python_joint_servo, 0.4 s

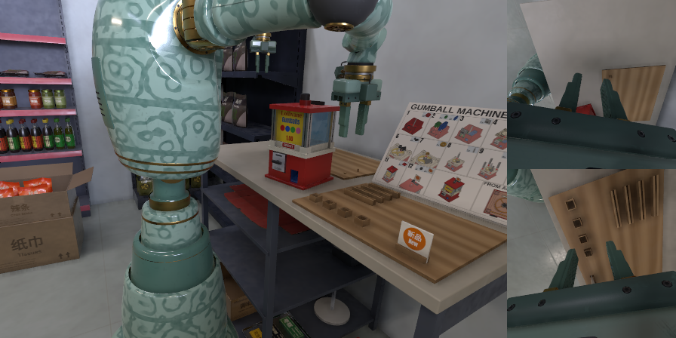R joints 98 81 -97 124 119 -100 -16, 371 -363 1031, 5 4 -100, 100 -1 4, 44. L joints 111 52 -88 84 147 -133 -25, 507 339 1187, 0 0 -100, 95 -30 0, 30. Torso joints 377. Base. Camera -174 -877 1143, 45 84 -29, 88 -47 3
right.servo_j([1.712, 1.413, -1.689, 2.159, 2.075, -1.738, -0.279])
right.gripper.move(0.044)
left.servo_j([1.934, 0.903, -1.537, 1.467, 2.573, -2.322, -0.430])
left.gripper.move(0.030)
torso.move(0.377)
base.move(0.000, 0.000, 0.000)

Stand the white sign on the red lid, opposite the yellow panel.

right.servo_j([1.596, 1.586, -1.710, 2.028, 1.954, -1.598, -0.649])
